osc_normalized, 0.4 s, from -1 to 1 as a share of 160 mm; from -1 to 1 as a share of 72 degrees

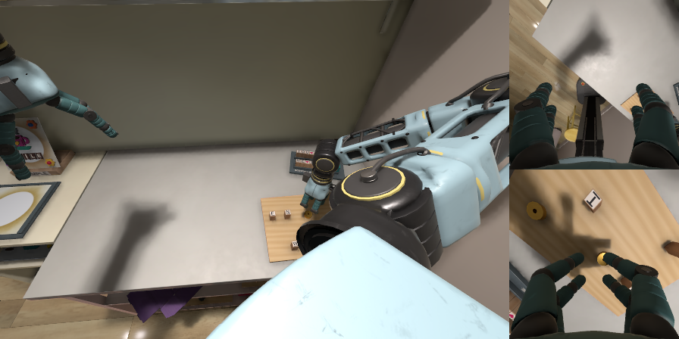R 198 -455 869, -7 -2 -100, -8 100 -2, 25, tips 19 -21 131, 19 20 131, -19 20 131, -19 -21 131. L 513 -30 1225, 0 0 -100, 0 -100 0, 112, tips 19 66 131, 19 -66 131, -19 -66 131, -19 66 131. Base. Camera 105 -59 1456, 44 -48 -76, -74 -68 0

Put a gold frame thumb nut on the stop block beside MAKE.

[-0.002, 0.033, -0.071, -0.001, -0.016, -0.010, 0.54, 0.000, 0.000, 0.000, 0.000, 0.000, 0.000, 0.000, 0.000, 0.000, 0.000, 0.000, 0.000, 0.002, -0.002, -0.001, 0.000, 0.000, 0.000, -1.00, 0.000, 0.000, 0.000, 0.000, 0.000, 0.000, 0.000, 0.000, 0.000, 0.000, 0.000, 0.000, 0.000, 0.000, 0.000]
